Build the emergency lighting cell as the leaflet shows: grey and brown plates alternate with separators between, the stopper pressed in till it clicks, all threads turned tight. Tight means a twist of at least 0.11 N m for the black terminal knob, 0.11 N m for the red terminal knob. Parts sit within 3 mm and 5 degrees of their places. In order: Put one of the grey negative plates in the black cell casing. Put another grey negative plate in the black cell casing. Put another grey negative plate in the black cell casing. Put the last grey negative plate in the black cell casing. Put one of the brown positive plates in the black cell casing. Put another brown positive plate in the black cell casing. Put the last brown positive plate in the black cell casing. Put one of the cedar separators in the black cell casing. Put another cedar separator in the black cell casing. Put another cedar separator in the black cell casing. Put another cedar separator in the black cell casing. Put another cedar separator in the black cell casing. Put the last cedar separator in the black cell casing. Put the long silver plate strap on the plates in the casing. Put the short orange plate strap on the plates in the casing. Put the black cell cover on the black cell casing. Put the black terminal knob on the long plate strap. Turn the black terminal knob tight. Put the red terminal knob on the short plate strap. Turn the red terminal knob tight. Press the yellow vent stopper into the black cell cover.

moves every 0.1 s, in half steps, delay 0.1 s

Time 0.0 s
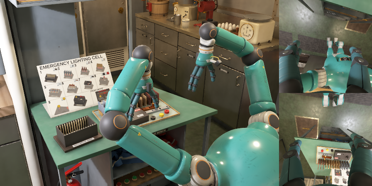C527 R572638545500600500424500435126t500425646i512574647m488574647e632617572 L504647501500600501576500565126t500575645i512426647m488426647e482625440

hold
R500496500 L500496500
R501484497e503484497 L502486499e503484497
R501472497501500502500e508468492 L501472497e506470493
R501462497e509458490 L501460497501500502500e507460495
R502452499e504456489 L501452497e508458499
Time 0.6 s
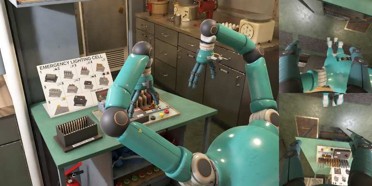C527 R572633545499600501424500435126t500425646i512574647m488574647e632613571 L504642500500600501576500565126t500575645i512426647m488426647e483622439

R502448499e501454488 L502446499e508456499
R502454499502500499500e502456490 L502452499502500499500e506458499
R502458499e504458494 L502458499e505460498
R501458497501500502500e504458494 L502458499e505458498
R501456497e504458494 L502456499501500502500e507456497
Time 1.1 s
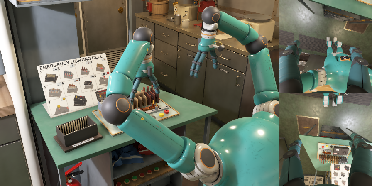C527 R573620544499600501424500435126t500425646i512574647m488574647e633601568 L505629500499600502576499565126t500575645i512426647m488426647e485610439

R502456499e503458492 L501456497e507456495
R502456499e503458492 L501456497e507458495
R501458497502500499500e505456491 L502458499e507458495
R502458499e506454489 L500458500e509458496
R502458499e508456488 L500460500e510458493
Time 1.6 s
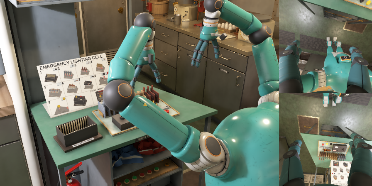C527 R573608544499600502424501435126t500425646i512574647m488574647e634589566 L505617499498600502576500565126t500575645i512426647m488426647e487598438

R500458500e507458486 L500460500e513458494
R499460503e508458483 L498462501e515460495
R497470503e513460479 L497470503e518460492
R494486507497500499500e513468479 L494486507499500498500e518468492
R491502510 L493502510497500497500
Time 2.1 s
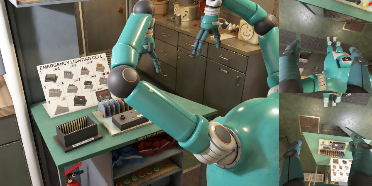C527 R573597544499600502424501435126t500425646i512574647m488574647e636577561 L505606499498600502576500565126t500575645i512426647m488426647e491587436

R491510510497500497500 L492512508
hold
hold
hold
hold
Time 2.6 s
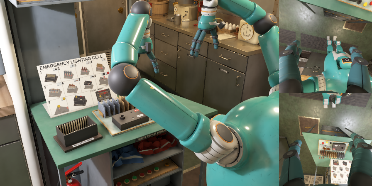C527 R572598545501600500424500435126t500425646i512574647m488574647e636576560 L504608501500600500576500565126t500575645i512426647m488426647e492585437

hold
hold
hold
hold
hold
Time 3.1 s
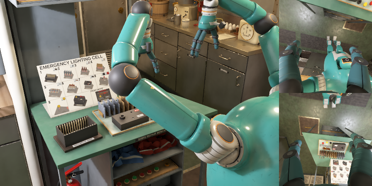C527 R572598545500600500424500435126t500425646i512574647m488574647e636576560 L504608501500600500576500565126t500575645i512426647m488426647e492585437

R511498506 L490508498t500498500i500502500m500502500e501498487
R524500515 L478520494500502500500t500490500i500510500m500510500e499498478
R546498525e550500504 L458534490500504500500t500488500i500512500m500512500e498498466
R563502538e568502505 L441552485500504500500t500489500i500511500m500511500e486514464
R575500546e581500499 L431560482500504500500t500492500i500511500m500511500e478530464
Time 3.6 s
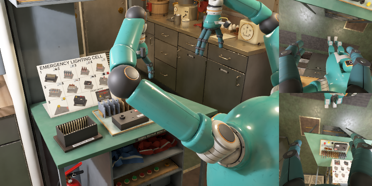C527 R579598549500600500424500435126t500425646i512574647m488574647e642576561 L497614499500600500577500563111t500565646i512437647m488437647e492585433

R580500548e583502494 L428564481500506500500t500494500i500511500m500511500e477536467
R579496546e582496483 L431558482t500495500i500511500m500511500
R576498543e573500483 L435558483500504500500t500494500i500511500m500511500
R561498534e555498482 L452540486500504500500t500493500i500511500m500511500
R542502525e536502488 L470528491t500492500i500511500m500511500
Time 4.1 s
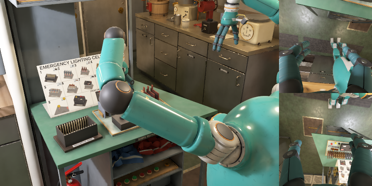C527 R600598562500600500424500435126t500425646i512574647m488574647e664576558 L479630494500600500580499560086t500555646i512452647m488452647e486593424

R524500514e523502492 L486512498t500492500i500511500m500511500
R512498508e513500494 Lt500491500i500512500m500512500
Lt500491500i500512500m500512500
Lt500491500i500512500m500512500
Lt500490500i500513500m500513500
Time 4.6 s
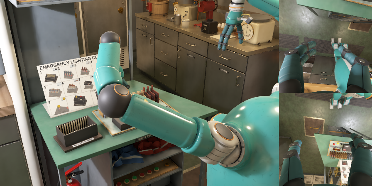C527 R604598565500600500424500435126t500425646i512574647m488574647e670577556 L477632494500600500580500560057t500543646i512469647m488469647e485595423

Lt500489500i500513500m500513500
Lt500488500i500512500m500512500
Lt500487499i500506499m500506499
Lt500487499i500504499m500504499
Lt500490500
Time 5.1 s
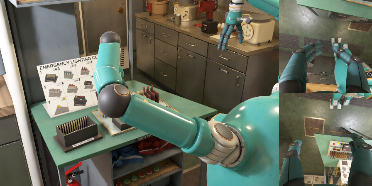C527 R604598565500600500424500435126t500425646i512574647m488574647e669577556 L477632494500600500580500560024t500526646i512484647m488484647e485595423

Lt500492497i500509497m500509497 B505497499
Lt500498500i500501500m500501500 B514491496
Lt500493498i500504499m500504499 B524485493
Lt500481492i500512495m500512495 B533479491
Lt500500501i500498501m500498501 B542473489
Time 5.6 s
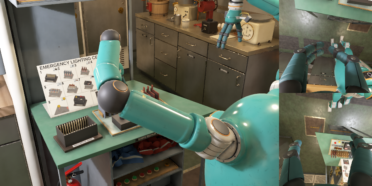C527 R605598572500600501423500436126t500425646i512574647m488574647e670576562 L476632503500600501581500559009t500515644i512489645m488489645e484595431

Lt500504503i500495502m500495502 B548469487
B552467486
B553466485
B553465485
B551466486
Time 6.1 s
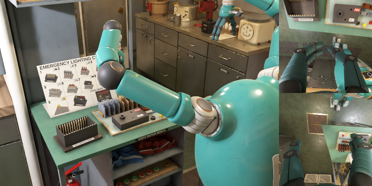C527 R607598605500600500420500441126t500425646i512574647m488574647e671577589 L474632543500600500584500554011t500515646i512487646m488487646e479595467

B548469487
B541474488
B533479490
B525485493
B515491496
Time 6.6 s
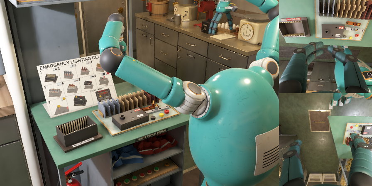C527 R610598633500600500417500444126t500425646i512574647m488574647e674577615 L475632576500600500586500551011t500515646i512486646m488486646e476595502

hold
hold
hold
hold
L500502504500502500500
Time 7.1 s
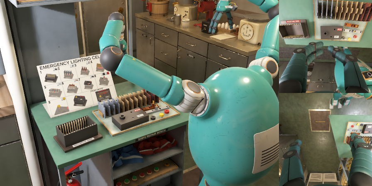C527 R610598634500600500417500444126t500425646i512574647m488574647e674576618 L475632578500600501586500550011t500515646i512486646m488486646e476595507

hold
hold
hold
L499500503
L498504510
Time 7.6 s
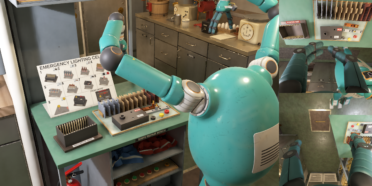C527 R610598634500600500417500444126t500425646i512574647m488574647e674576619 L475632578500600501587500550011t500515646i512486646m488486646e476595507

R499502503 L493528525
L489554540498500501500
L484574553499500503500
L483584560499500503500
L482590563499500503500
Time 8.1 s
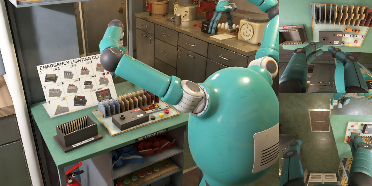C527 R610598635500600500417500445126t500425646i512574647m488574647e674577619 L472645588499600500587501550011t500515646i512486646m488486646e475598514

L483590565499500503500
L482590563e505532561
L482590563500500504500
L484582557
L487574550
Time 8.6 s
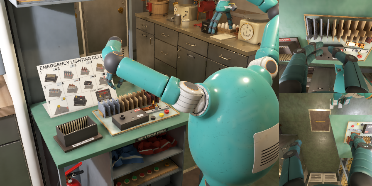C527 R610598635500600500417500444126t500425646i512574647m488574647e674577619 L467669606497600498587504549011t500515646i512486646m488486646e476608532

L490560533501502502500
L496546515
L498526505
L500514500
L500504500
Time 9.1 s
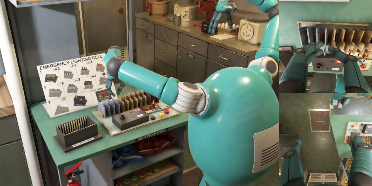C527 R610598635500600500417500444126t500425646i512574647m488574647e674577619 L465682612496600498587504549011t500515646i512486646m488486646e477616540

L500502500
hold
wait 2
L498510496500498500500
L495522493
L496538495500498500500
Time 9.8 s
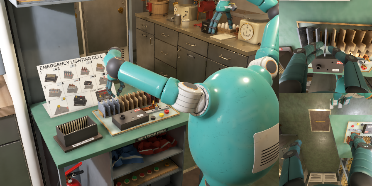C527 R610598635500600500417500445126t500425646i512574647m488574647e674577619 L465684612496600498587505549011t500515646i512486646m488486646e477617540

L497546499
L500540500
L499528498t500495500i500504500m500504500
L502516499t500495500
Lt500495500i500505500m500505500
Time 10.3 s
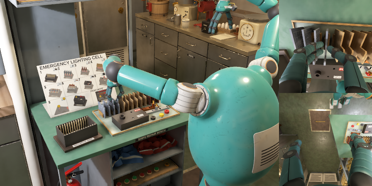C527 R610598634500600500417500444126t500425646i512574647m488574647e674577619 L464692611496600498586504550007t500512645i512488646m488488646e476621540

L503506501t500495500i500505500m500505500
Lt500497499i500502499m500502499
L500504500t500490495i500508496m500508496
Lt500483490i500514493m500514493
Lt500481489i500516492m500516492
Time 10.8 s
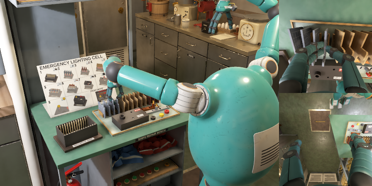C527 R610598635500600500417500445126t500425646i512574647m488574647e674577619 L465693611496600498586504550000t500508645i512490646m488490646e476622540

Li500516493m500516493
L500494500
L500488500
L500478500
L502474499
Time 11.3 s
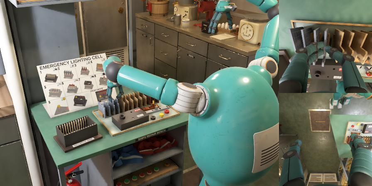C527 R610598635500600500417500445126t500425646i512574647m488574647e674577619 L464692611496600498587504550000t500507644i512491646m488491646e476621540

L503482501
L501492502
hold
hold
hold
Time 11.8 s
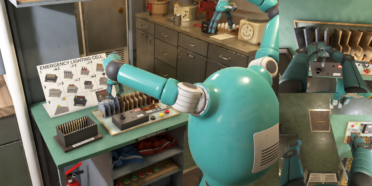C527 R610598635500600500417500445126t500425646i512574647m488574647e674577619 L465689611496600498587504550000t500507644i512491646m488491646e476620539

hold
hold
hold
hold
hold
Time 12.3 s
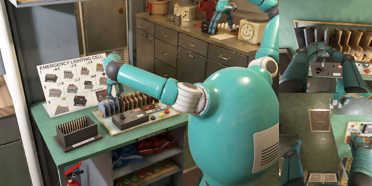C527 R610598635500600500417500445126t500425646i512574647m488574647e674577619 L465689611496600498586504550000t500507644i512491646m488491646e476620539

hold
hold
L500482500
L500462500
L500428500
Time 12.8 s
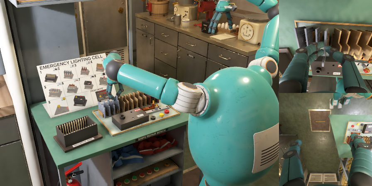C527 R610598635500600500417500445126t500425646i512574647m488574647e674577619 L465686611496600498587504550000t500507644i512491646m488491646e476619539

L499408498
L492408486e507454486
L484428470500498500500
L470458441503496501500
L458484416503494503500
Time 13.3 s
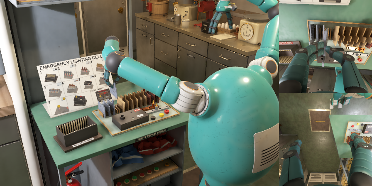C527 R610598635500600500417500445126t500425646i512574647m488574647e674576619 L462666606496600499586504551000t500507644i512491646m488491646e477609535

L452496401503494503500
L450498397505496502500
L450498397505496502500
L451498399503494503500
L451498399503494503500
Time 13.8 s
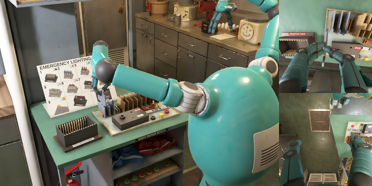C527 R610598635500600500417500444126t500425646i512574647m488574647e674577619 L449665580493600503583504555000t500507644i512491646m488491646e470608508

L452500401503494503500
L459504417503494503500
L471510440
L483524466
L493534484e501502488
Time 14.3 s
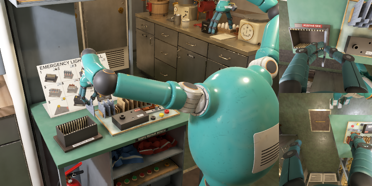C527 R610598634500600500417500445126t500425646i512574647m488574647e674577619 L439667558490599506581504559000t500507644i512491646m488491646e471610486

L498528495t500483491i500517492m500517492e502498495
L500512500
L500504500
L500502500
hold
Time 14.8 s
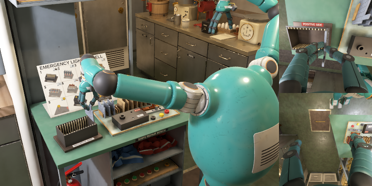C527 R610598635500600500417500445126t500425646i512574647m488574647e674576619 L438672557491599505581505559000t500507645i512491646m488491646e472610485

hold
hold
L503500497504498505500
L504504494507496510500
L504508494506498508500
L503512497504498505500
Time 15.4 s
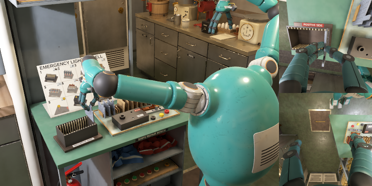C527 R610598635500600500417500444126t500425646i512574647m488574647e674576619 L438673556487599508580506560000t500507645i512491646m488491646e472610482

L501514497
L501514497500500500500
L504518498497500497500
L501524502494500496500
L494528507490500493500
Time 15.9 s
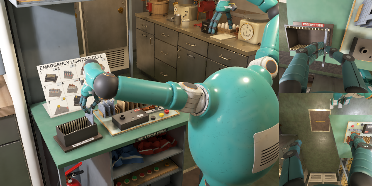C527 R610598635500600500417500445126t500425646i512574647m488574647e674576619 L439677556485599508579507561000t500507645i512491646m488491646e472611481

L492534512487500490500
L495540509490500493500
L498540505
L500528500
L500514500
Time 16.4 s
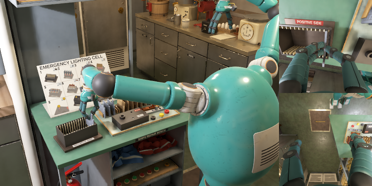C527 R610598635500600500417500444126t500425646i512574647m488574647e674576619 L438687557491600500579507560000t500507645i512491646m488491646e470614489

hold
hold
hold
hold
L500504500t500487493i500512494m500512494
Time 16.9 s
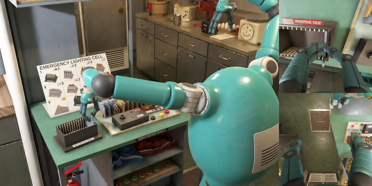C527 R610598635500600500417500445126t500425646i512574647m488574647e674576619 L438688557491600501579507560000t500507645i512491646m488491646e469614489

Lt500495498i500504498m500504498
Lt500501500i500499500m500499500
Lt500502500i500498500m500498500
Lt500504500i500498500m500498500
Lt500505501i500498500m500498500
Lt500505501
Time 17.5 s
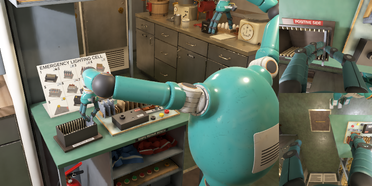C527 R610598635500600500417500445126t500425646i512574647m488574647e674576619 L438688557491600501579507560003t500508644i512488647m488488647e469614489

L500502500t500506502i500499500m500499500
L500500500
L500488500t500506502
L501472502
L506454513t500502500
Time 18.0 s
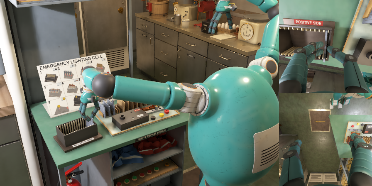C527 R610598635500600500417500445126t500425646i512574647m488574647e674576619 L438687557491600501579507560010t500514645i512487647m488487646e469614489

L513444529499502498500
L522460556498504496500
L532480578498506496500e496490570
L539496592497506497500i500499500e498492584
L540498596497506499500
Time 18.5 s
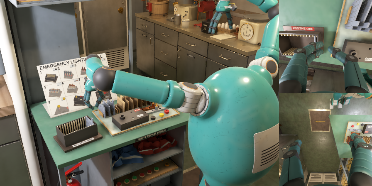C527 R610598635500600500417500445126t500425646i512574647m488574647e674576619 L443677571493600500582506558011t500515645i512487647m488486646e469611498

L540502596497506499500
L540498596499508498500
L540500596498508496500
L539502592498506496500
L531506576499504498500
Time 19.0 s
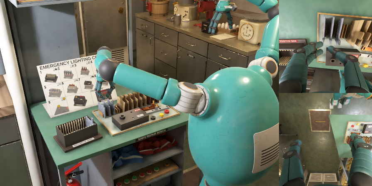C527 R610598634500600500417500444126t500425646i512574647m488574647e674577619 L454677597495600498585505552012t500515645i512486647m488486646e471612523

L524510555499504498500
L514516531
L506524513
L500520504
L500512500
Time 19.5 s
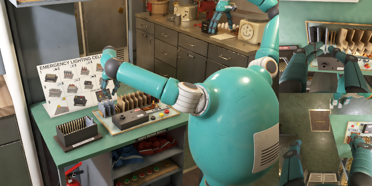C527 R610598635500600500417500444126t500425646i512574647m488574647e674577619 L459681608496600498586504550012t500515645i512486647m488486646e475616536

L500504500
L500502500
hold
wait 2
L502512499
L504524500
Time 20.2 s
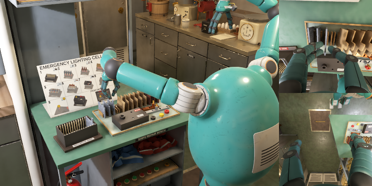C527 R610598635500600500417500445126t500425646i512574647m488574647e674577619 L459682608496600498586504550012t500515645i512486647m488486646e475617537

L503538501e500510504
L503546501
L502540499
L500528500t500497500i500504500m500504500
L500514500t500496500i500505500m500505500
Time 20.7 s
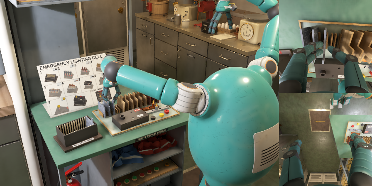C527 R610598635500600500417500445126t500425646i512574647m488574647e674577619 L459692608496600498586504550012t500515645i512486647m488487646e475620537

L500506500t500496500i500505500
Lt500496500i500505500m500505500
Lt500496500i500505500m500505500
Lt500499500i500501500m500501500
L500502500t500493497i500506497m500506497
L500502500t500485492i500512494m500512494
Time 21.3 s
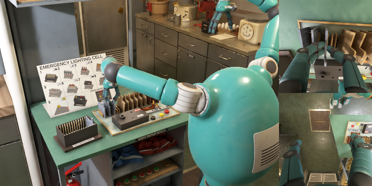C527 R610598635500600500417500445126t500425646i512574647m488574647e674577619 L459693608496600498586504550003t500511646i512491647m488491647e474621537

L500500500t500480489i500516492m500516492
L500494500
L500486500t500481490
L501476502
L501474502
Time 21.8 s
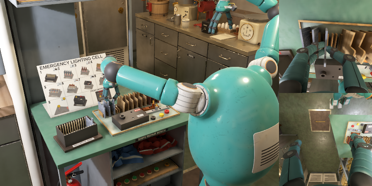C527 R610598635500600500417500444126t500425646i512574647m488574647e674577619 L459692608496600498586504550000t500509645i512492646m488492646e474621537

L500482500i500516492m500516492
hold
hold
hold
L500484500
L500464500
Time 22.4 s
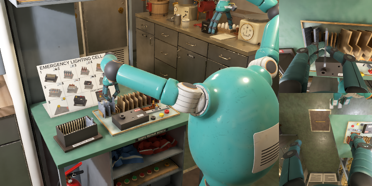C527 R610598635500600500417500445126t500425646i512574647m488574647e674577619 L459689608496600498586504550000t500509645i512493646m488493646e475619537

L501432502
L500412500
L496410491
L488424477
L474452450501498502500
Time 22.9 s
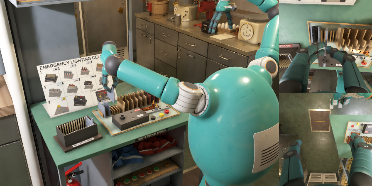C527 R610598635500600500417500445126t500425646i512574647m488574647e674577619 L459671607496600498586504550000t500509645i512493646m488493646e476612536

L461476426503496503500e479480424
L451492410503494503500e478486407
L452496405505494502500
L451502404503494501500
L449498404503494503500
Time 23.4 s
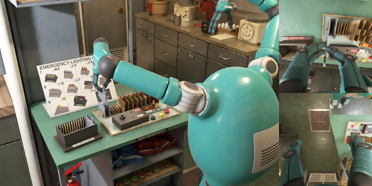C527 R610598634500600500417500444126t500425646i512574647m488574647e674577619 L449665588494600501584504554000t500509645i512493646m488493646e471607515

L449498404503496503500
L451498404503496503500
L451498404503494503500
L453500409503494503500
L463506427
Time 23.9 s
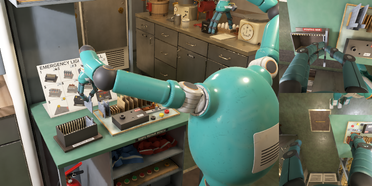C527 R610598635500600500417500444126t500425646i512574647m488574647e674577619 L435664561491600504581505558000t500509645i512493646m488493646e471609491

L474512450501498502500
L485524472
L494532485
L498526496
L500514500
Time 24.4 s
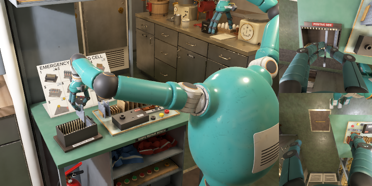C527 R610598635500600500417500445126t500425646i512574647m488574647e674577619 L429670549490599505580505560000t500509645i512493646m488493646e472611482

hold
L500500500
hold
L500500500502500499500
hold
